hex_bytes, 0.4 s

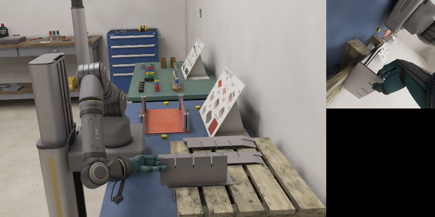R -16 493 918, 99 13 3, -3 0 100, 11, tips 13 28 105, 20 51 105, 6 51 105. Base. Camera 1444, -1 32 95, 100 3 0

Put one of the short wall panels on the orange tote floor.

7BB7FC8E7802CC17F5DD2800800800800800800800800800800800800
